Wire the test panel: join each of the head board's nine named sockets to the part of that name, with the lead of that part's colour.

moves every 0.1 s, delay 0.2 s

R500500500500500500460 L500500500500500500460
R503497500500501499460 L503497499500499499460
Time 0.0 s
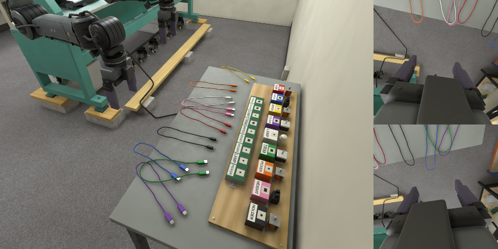C544 R448611397500600500462500407094e371564443 L479606507500600500462500407094e408568561

R509491500499502497460 L509492498499498497460
R518481500497503493500 L520483496497497493500
R528472500496505489500 L531473494495495490500
R536464500495506486460 L539465492493494487460
R541459501495507485464 L544461491493493485469
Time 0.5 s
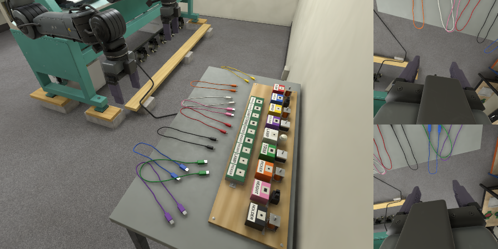C544 R456603397510599496458501409069e373563444 L487599506510599496467499406064e412566561

R542457501495507484500 L545459491492492485500
R542456500496507483500 L546458491491493485500
R542456500496507483500 L546458491491493485500
R542455501496508482500 L546458491490493485500
R542455501497507482500 L546458490490493485500
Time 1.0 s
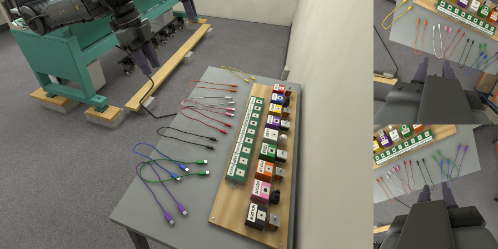C544 R479579397539591484447508416033e382560444 L513576501539591484480492402033e425561559

R541455501498506483500 L545458491490493485500
R542455501498506482500 L545457491489494485500
R541455501498506482500 L545457491488494486500
R540455501498506482500 L544457491488495486500
R541453501498505481500 L544456491488495486500
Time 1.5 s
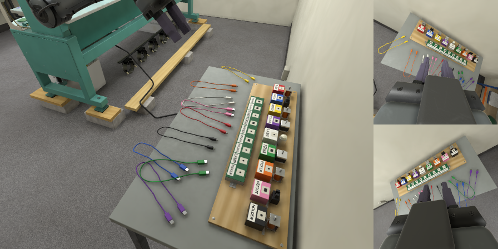C544 R503554398564572474442524422033e392553444 L538552496564572474488476404033e436554555

R538456501499504482500 L542459492488495487500
R535460501500504484500 L538462492489496488500
R527469501500503487500 L529470494491497490500
R518479501500501491500 L519481496494498493500
R509490500499501496500 L510491498
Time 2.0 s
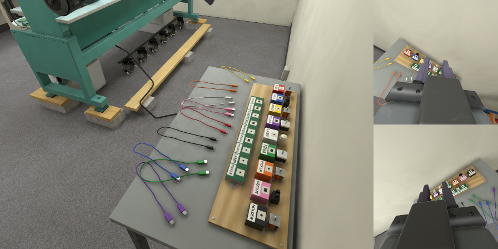C544 R523531398581549467446541427033e403544446 L560530492581549467488459410033e445545548

R503496500 L504496499499500499500
R500500500500500499500
hold
hold
L500501500
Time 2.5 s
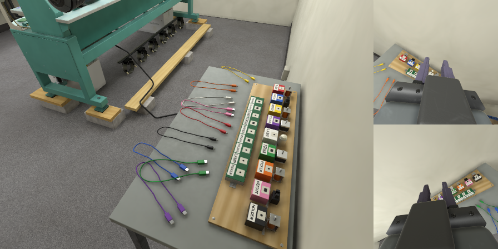C544 R525528398583545466447543427033e404543447 L563528491582546467488457411033e446543547

R500503500e500503500 L499504500e500504502
R500507500e500507500 L499507500e500508502
R500511500e500510500 L500510500e500510500
R500513500e500513500 L500513500e500513500
R500515500e500516500 L500516500e500516500
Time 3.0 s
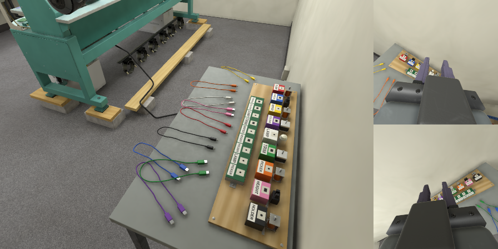C544 R525531398583545466447543427033e404546447 L563531491582546467487457410033e446546547

R499518500e500518500 L500519500e500519500
R500521500e500520500 L500521500e500520500
R500524500e499521501 L500523500e499522500
R500524500e499521501 L500524500e499522500
R500522500e500520500 L500522500e499521500
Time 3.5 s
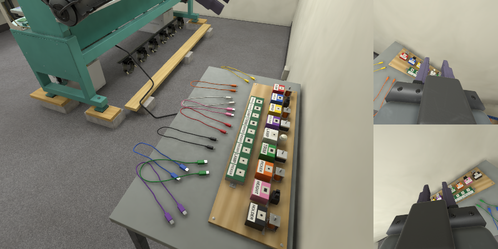C544 R525542398583545466447543427033e404556447 L563542491582546467488457410033e445557547

R500519500e500519499 L500519500e500520500
R500518500e500519499 L500518500e500519500
R500519500e500519500 L500518500e500519500
R500520500e500519500 L500519500e500520500
R500519500e501519500 L500519500e500520500
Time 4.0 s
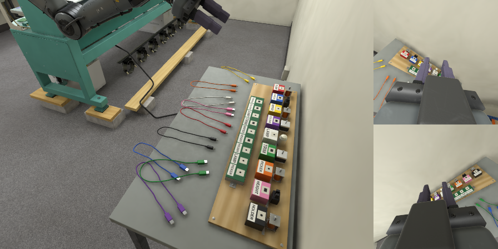C544 R525554398583545466447543427033e404568447 L563553491582546467487457411033e445568547

R500519500e501519500 L500520500e500520500
R500520500e500520500 L500520500e500520500
R500520500e500520500 L500520500e500520500
R500519500e501519500 L500519500e500520500
R500520500e500520500 L501520500e500520500
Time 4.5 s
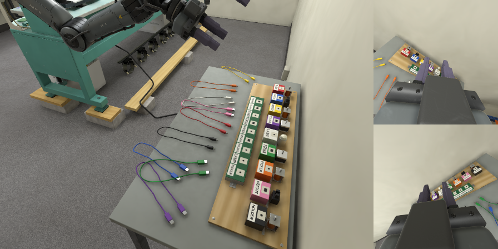C544 R525565398583545466447543427033e404579447 L562565491582546467488457410033e445579547

R500520500e500520500 L500520500e500520500
R500520500e500519499 L500519500e500520500
R500519500e500519500 L500519500e500520500
R500519500e500519500 L500519500e500520500
R500519500e501519500 L500519500e500520500
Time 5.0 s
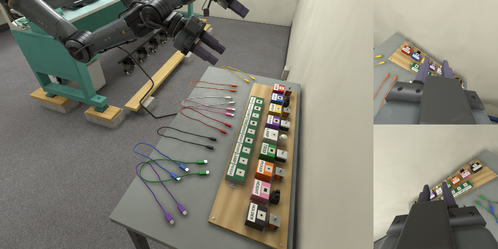C544 R525576398583545466447543427033e404590447 L563576491582546467487457411033e445590547

R500520500e500520500 L500521500e500521500
R500520500e500520500 L500521500e500521500
R500520500e500520500 L500520500e500520500
R500520500e500520500 L500520500e500520500
R500520500e500520500 L500520500e500520500
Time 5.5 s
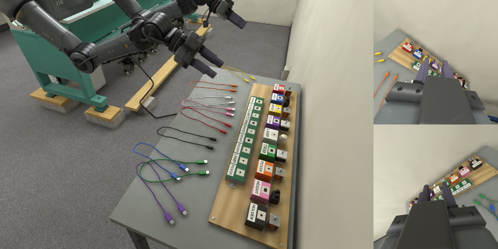C544 R525587398583545466447543427033e404601447 L563587491582546467488457411033e445602547

R500521500e500520500 L500520500e500520501
R500520500e500520500 L500519500e500520500
R500520500e500520500 L500520500e500520500
R500520500e500520500 L500520499e500520500
R500520500e500520500 L500520500e500520500
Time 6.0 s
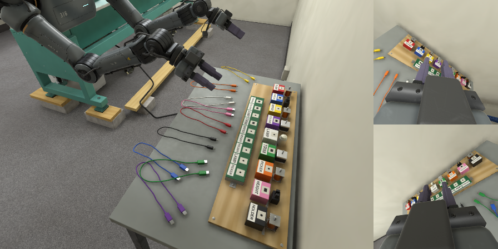C544 R525599398583545466447543427033e404613447 L563598491582546467487457411033e445613548

R500520500e500520500 L500520500e500520500
R500519500e500519499 L500519500e500520500
R500519500e500519500 L500520500e500520500
R500518500e501519500 L500519500e500520500
R500520501e500520500 L500520500e500520500
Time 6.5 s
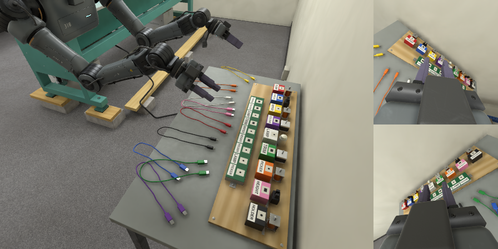C544 R525610398583545466447543427033e404624447 L563610491582546467487457411033e445624547

R500520500e500520500 L500519500e500520500
R500521500e500520500 L500520500e500520500
R500520500e500520500 L500520500e500520500
R500518500e501519499 L500518500e500520500
R500516500e501519499 L500516500e501519500
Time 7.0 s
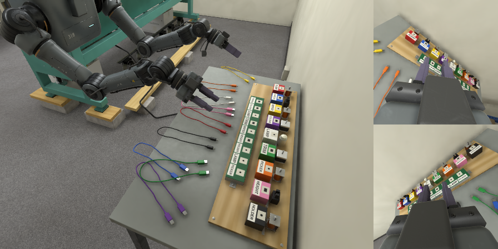C544 R525621398583545466447543427033e404635447 L563621491582546467487457411033e445635547

R500513500e502516499 L500513500e501517500
R500510500e501512499 L500510500e501512500
R500507500e500507500 L500507500e500508500
R500504500 L500504500
hold
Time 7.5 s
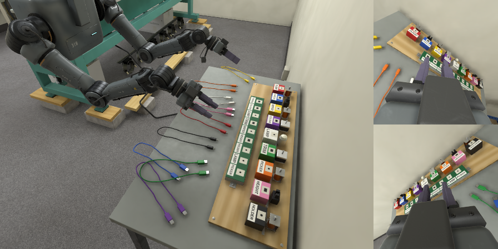C544 R525627398583545466447543427033e404643447 L563627491583546467487457411033e446643547

hold
B501502500
B506510502
B512520503
B518530505
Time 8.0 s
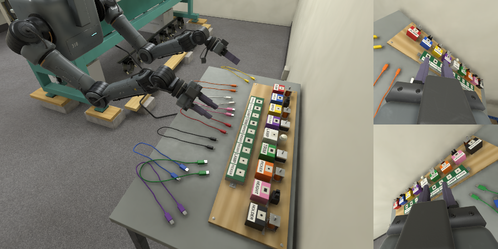C544 R526628399583545466447543427033e406643448 L563628492582546467488457411033e447643549

B523539506
L502500501 B528546507
B530551508
B531553509
B532554509
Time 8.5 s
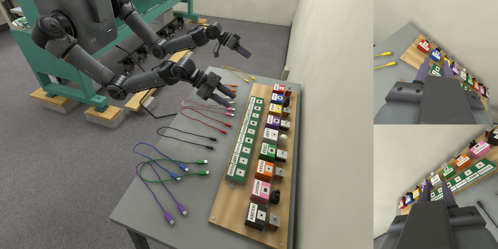C544 R550628420584545469449543425033e429643465 L585628513583546469490457410033e467643567

B531552508
B528548507
B525542507
B520534506
B515525504
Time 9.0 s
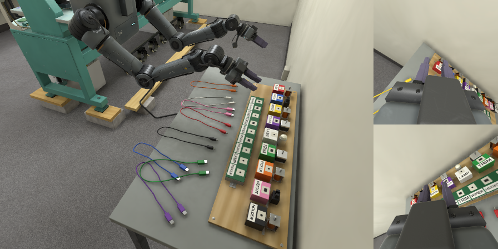C544 R579628446585545471451543424033e456643487 L612628541584546471493457410033e491643590

B509515502
B503506501
hold
hold
hold
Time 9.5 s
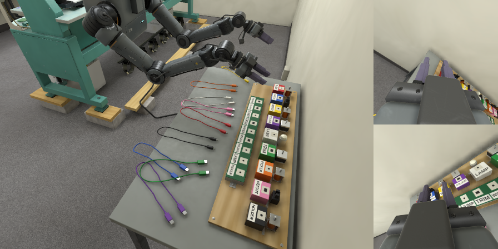C544 R587628453585545472452543424033e463643494 L618628548584546472493457410033e498643597

hold
hold
hold
R499501501500500500494 L499501500500501500493
R499503507499501501500 L497505499502504501500
